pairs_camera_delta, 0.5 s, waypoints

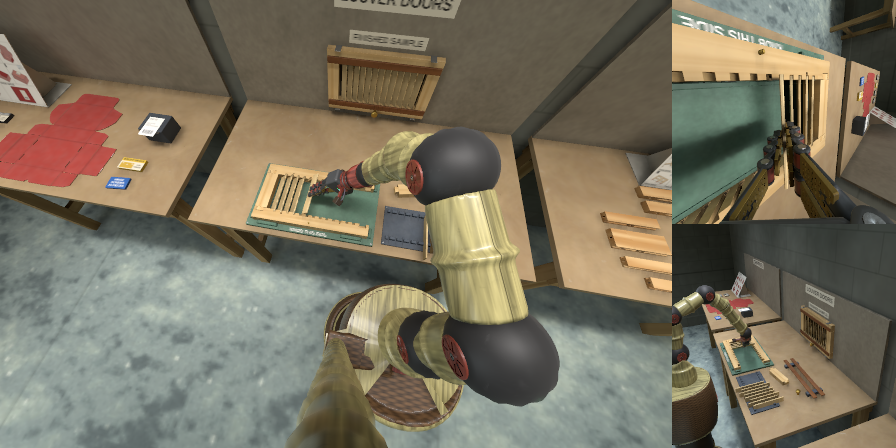R -88 -128 900, -69 11 71, -69 -40 -60, 5. Base. Head 11 66. Camera 846, 0 -40 -91

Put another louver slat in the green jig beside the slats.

position x=-9 y=+5 z=+7 rotation rx=+0.0 ry=+0.5 rz=-0.2 grip=-5 | base forward=+0 left=+0 turn_left=+0.0 | head pan=-0.5 tilt=-0.3
